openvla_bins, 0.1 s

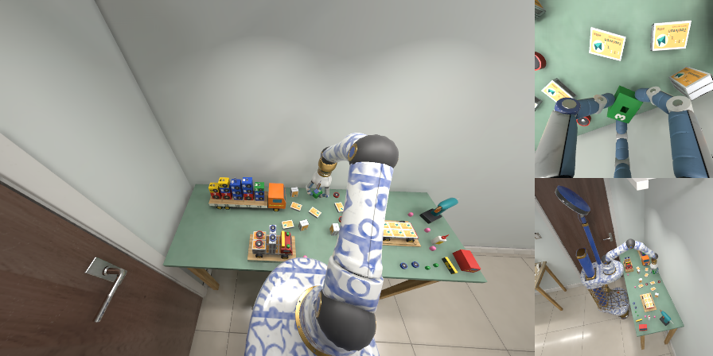R 254 74 911, 0 66 76, -53 -64 56, 39, tips 0 -23 144, 27 11 146, -28 12 145. Base. Camera 799, 0 -66 -75

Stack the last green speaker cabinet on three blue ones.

113 119 110 128 112 110 43 128 128 128 128 128 128 128 128 128 128 128 128
